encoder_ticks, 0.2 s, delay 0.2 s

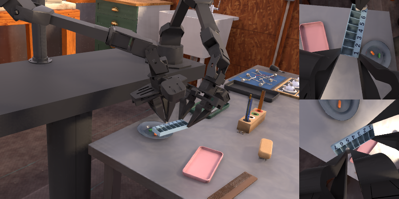R joints 51 51 53 3 59 70, 449 17 120, 16 26 -95, 32 90 30, 7. L joints 33 41 82 37 51 91, 457 104 89, -9 -49 -87, -99 17 1, 35. Camera 930 -584 489, -62 68 -38, 71 70 9
2624,2625,2650,2077,2717,2846,7,2418,2512,2982,2466,2628,3083,35

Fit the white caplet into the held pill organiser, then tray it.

2623,2626,2660,2083,2703,2827,2,2418,2512,2982,2466,2628,3083,30
